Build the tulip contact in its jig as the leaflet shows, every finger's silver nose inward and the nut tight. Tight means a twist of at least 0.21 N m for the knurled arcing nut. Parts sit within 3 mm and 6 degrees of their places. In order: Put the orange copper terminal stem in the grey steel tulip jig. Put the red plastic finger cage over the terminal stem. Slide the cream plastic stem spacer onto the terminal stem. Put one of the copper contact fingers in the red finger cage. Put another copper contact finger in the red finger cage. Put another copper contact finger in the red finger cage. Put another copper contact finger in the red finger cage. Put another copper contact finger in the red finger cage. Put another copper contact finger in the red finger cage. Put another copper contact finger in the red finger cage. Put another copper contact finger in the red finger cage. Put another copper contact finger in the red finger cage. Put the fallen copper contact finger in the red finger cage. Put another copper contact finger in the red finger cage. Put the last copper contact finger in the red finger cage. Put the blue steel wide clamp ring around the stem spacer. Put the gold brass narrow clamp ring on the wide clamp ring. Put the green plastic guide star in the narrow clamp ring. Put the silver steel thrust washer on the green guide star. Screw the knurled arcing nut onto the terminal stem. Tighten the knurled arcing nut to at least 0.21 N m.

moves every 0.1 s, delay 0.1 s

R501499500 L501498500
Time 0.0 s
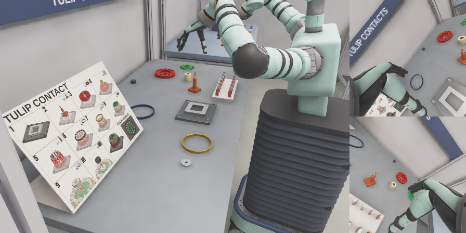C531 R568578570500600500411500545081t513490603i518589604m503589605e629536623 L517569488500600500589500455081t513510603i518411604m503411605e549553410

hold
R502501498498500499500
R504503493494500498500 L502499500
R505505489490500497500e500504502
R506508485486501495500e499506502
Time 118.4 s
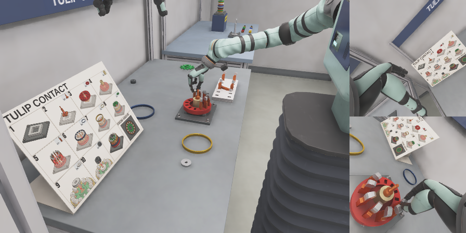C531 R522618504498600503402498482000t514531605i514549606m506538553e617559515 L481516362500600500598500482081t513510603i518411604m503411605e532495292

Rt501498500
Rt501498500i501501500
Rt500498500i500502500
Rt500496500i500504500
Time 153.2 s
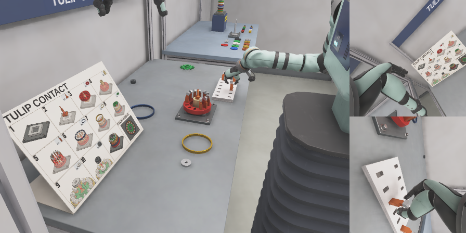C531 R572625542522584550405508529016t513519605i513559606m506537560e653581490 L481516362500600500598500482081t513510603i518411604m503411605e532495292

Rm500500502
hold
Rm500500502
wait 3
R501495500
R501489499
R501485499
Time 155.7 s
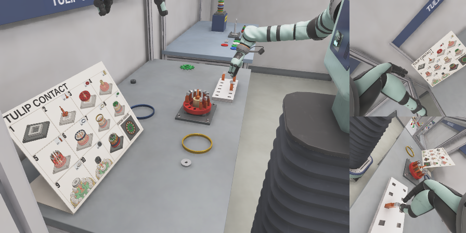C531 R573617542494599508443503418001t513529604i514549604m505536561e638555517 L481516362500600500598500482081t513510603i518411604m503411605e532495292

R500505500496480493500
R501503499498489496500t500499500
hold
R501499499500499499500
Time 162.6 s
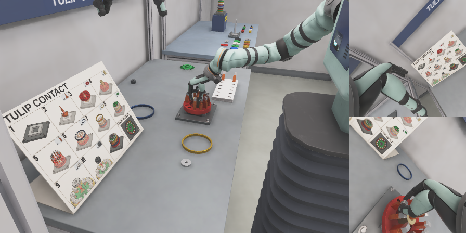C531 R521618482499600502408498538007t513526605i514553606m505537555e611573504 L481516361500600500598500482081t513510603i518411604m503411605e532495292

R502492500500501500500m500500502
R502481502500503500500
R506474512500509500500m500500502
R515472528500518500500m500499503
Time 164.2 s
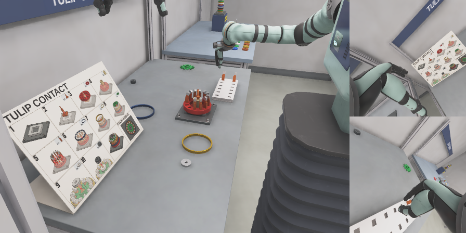C531 R557605552501600500489501599007t512525605i513553606m505536562e634559515 L481516362500600500598500482081t513510603i518411604m503411605e532495292

R526515551501523500500
R525520548501524500500
R521523538501521500500
R513523522501516500500
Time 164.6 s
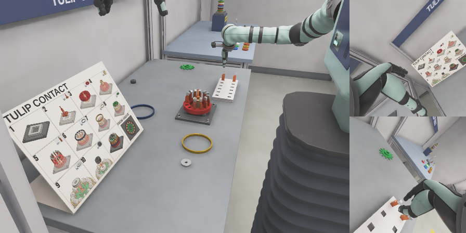C531 R567614573500600499522501597007t512525605i513553606m505536562e628561515 L481516362500600500598500482081t513510603i518411604m503411605e532495292

R507518510502510500500
R503509503
R502502500501501500500
hold
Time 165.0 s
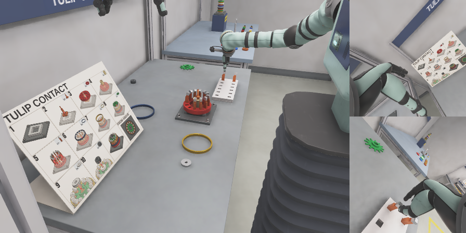C531 R569619576500600500531500595007t512525605i513553606m505536562e625562514 L481516362500600500598500482081t513510603i518411604m503411605e532495292

hold
hold
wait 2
R500505499t500504500i500496500
R499511499t500506500i500493500
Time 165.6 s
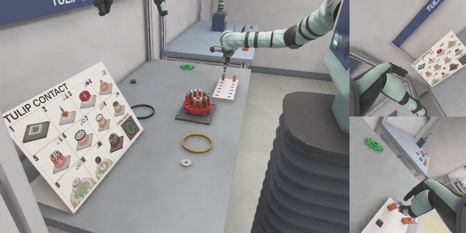C531 R569620576500600500531500595007t512525605i513553606m505536562e624563513 L481516362500600500598500482081t513510603i518411604m503411605e532495292

R499509499
R500505499t500506500i501493500
R501502499t501503499i501496499
Rt501507498i502492497m500500499
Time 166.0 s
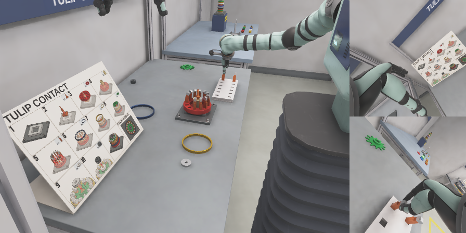C531 R569624576501600500531500595000t512530605i513548607m505536562e623564513 L481516362500600500598500482081t513510603i518411604m503411605e532495292

Rt501510496i502488495m500500497
hold
R501497499t501511496m500500497
R501489499m500500497
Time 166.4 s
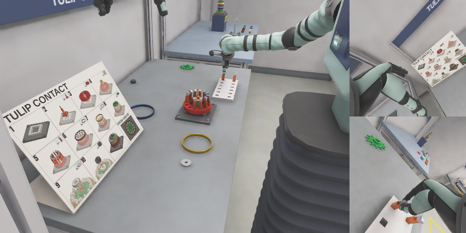C531 R569624575501600500531500595000t513530605i514547606m505537559e623564513 L481516362500600500598500482081t513510603i518411604m503411605e532495292

R500480497500499500500
R494472487500493500500
R487466475500487500500m500500497e515492506
R481466463500485500500e512494504
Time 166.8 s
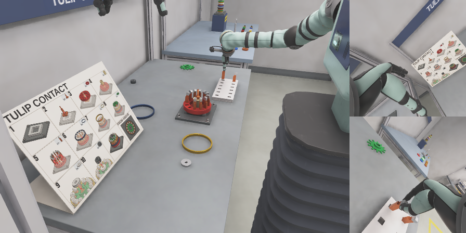C531 R566615572500600501524499597000t513530605i514547606m505537557e628561515 L481516362500600500598500482081t513510603i518411604m503411605e532495292

R477468455500485500500e505498501
R474471451499485500500m500500498e498501499
R472474449499485499500e492503498
R472476448499485499500
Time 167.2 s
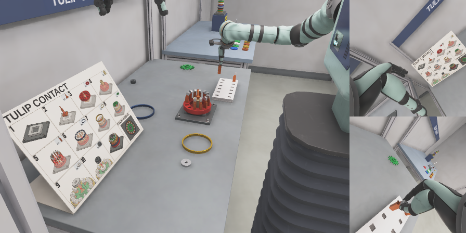C531 R556602552500600501501499600000t513530604i514547606m505537554e629561514 L481515362500600500598500482081t513510603i518411604m503411605e532495292

R472478448499485500500m500501499
R472481448499486500500
R471483446499486500500
R471485445499485500500
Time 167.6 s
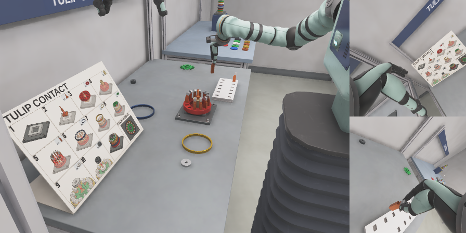C531 R543594530501600501479499598000t513530604i514547606m505538553e619565511 L481516362500600500598500482081t513510603i518411604m503411605e532495292

R471488445499484500500e469507490
R471493445499484500500e468506488
R471498445499484500500e468507484
R472506447499484500500e472507483
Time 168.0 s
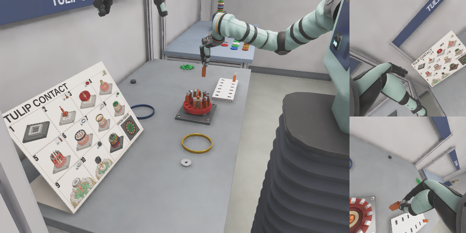C531 R529590506501600501457500590000t513530604i514547606m505538553e605569506 L481516362500600500598500482081t513510603i518411604m503411605e532495292

R474517451499484500500e477506484
R480532461499485501500e488506489
R487543474499487501500
R495540488499492501500
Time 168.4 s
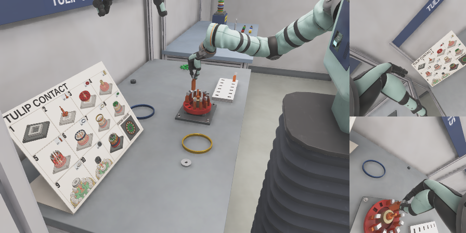C531 R518601487501600501437500578000t513530604i514547606m505538553e599572500 L481516361500600500598500482081t513510603i518411604m503411605e532495292

R500529497499497501500
R502516500
R502505501
R501501501
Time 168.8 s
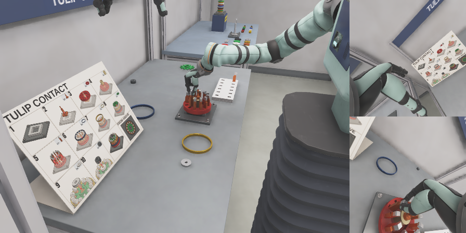C531 R517612485501600500434500575000t512530604i514547606m505538553e601573499 L481516362500600500598500482081t513510603i518411604m503411605e532495292

hold
hold
Rt502511497
hold
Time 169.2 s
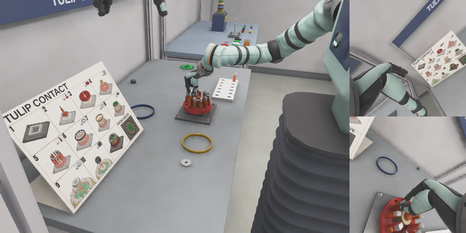C531 R517613485500600500434500575000t512530604i514547606m505538553e601573499 L481516361500600500598500482081t513510603i518411604m503411605e532495292

hold
hold
hold
R501499501502503502500
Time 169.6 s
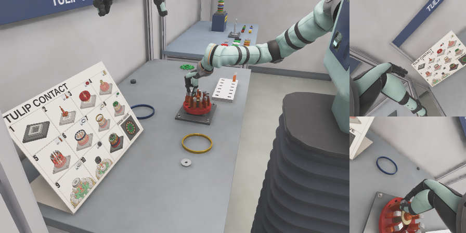C531 R517613485500600500434500575000t513530605i514547606m505538553e601573499 L481516361500600500598500482081t513510603i518411604m503411605e532495292

R500501502503506503500
R500502501502504502500
R501503500
R502503500
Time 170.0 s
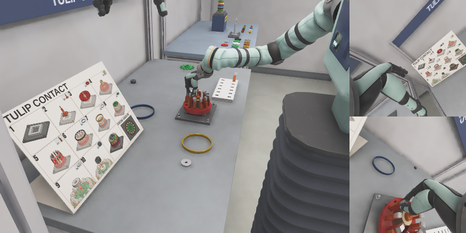C531 R517614485498600503438496578000t513530605i514547606m505538553e601575498 L481516361500600500598500482081t513510603i518411604m503411605e532495292

R502503500
R501503500
R501503500
R501503500
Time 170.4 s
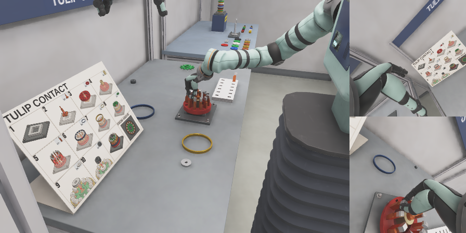C531 R517616485498600503438496578000t513530605i514547606m505538553e601575498 L481516361500600500598500482081t513510603i518411604m503411605e532495292

R501502500t503512496i501490497
R501501500
hold
hold
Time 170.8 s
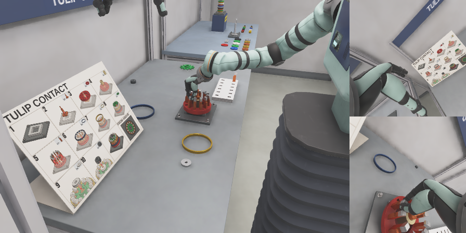C531 R517617485498600503438496578000t513531605i513547606m505538553e601575497 L481516361500600500598500482081t513510603i518411604m503411605e532495292

R501498500
Rt502508497i502491497
Rt500503499i500497499
Rt500499500i500501500
Rt500499500i499502500
R501498500t500498500i500502500
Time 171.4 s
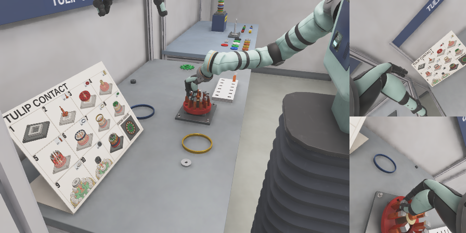C531 R517617486498600503438496578001t513529605i513549606m505538553e601575497 L481516361500600500598500482081t513510603i518411604m503411605e532495292

Rt501498500i500502500
Rt500495500i499506500m500500501
Ri500504499m500500503
Rm500499504
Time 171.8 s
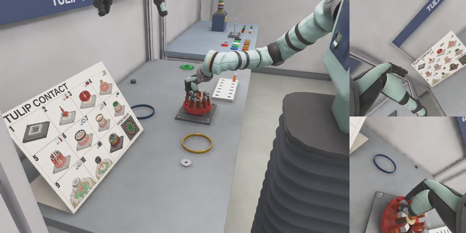C531 R517617486498600503438496578006t513526605i513552606m505538553e601575497 L481516361500600500598500482081t513510603i518411604m503411605e532495292

Rm500499506
R502497500m500500504
R502487501500502500500t499499500m500501503
R505477505501504499500i500499500m500500502e496497502
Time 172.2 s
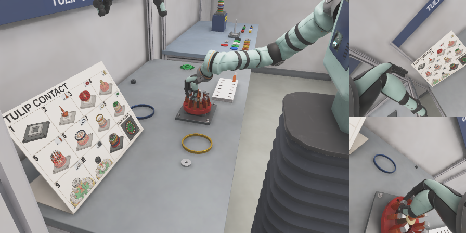C531 R517616486498600503438496578008t513525605i513554605m506537559e601575497 L481516361500600500598500482081t513510603i518411604m503411605e532495292

R514474517503509496500m500500502e501497504
R524476532504514494500t500501500
R531482542504516493500m500500502
R536489547503516492500
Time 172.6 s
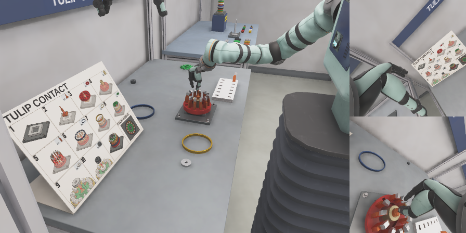C531 R524606495504600506451497587008t513525605i513553605m506537561e605575499 L481516361500600500598500482081t513510603i518411604m503411605e532495292

R537494549503515492500e521497511
R537497550503514493500e521493514
R537500550502514493500e521493513
R537502549502514493500e520493511
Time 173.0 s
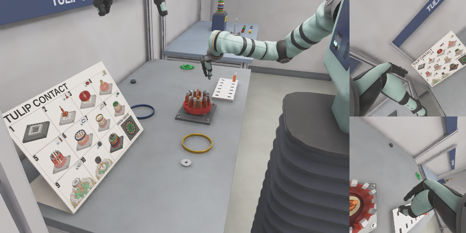C531 R541604517516598507471498596007t513526605i513553605m506537562e615573505 L481516362500600500598500482081t513510603i518411604m503411605e532495292

R537503549502514492500e518491511
R536504548501514492500e516489512
R536506548501514493500e514488511
R536507548501513493500e512488510
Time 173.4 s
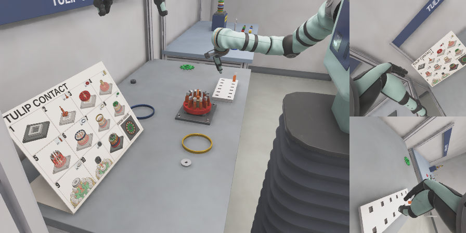C531 R557606538528596503492499600007t513526605i513553605m506537562e622568510 L481516362500600500598500482081t513510603i518411604m503411605e532495292

R536508548500514493500e507487509
R536511548500514493500e502488508
R535514547500515493500e495489507
R532517543499515493500
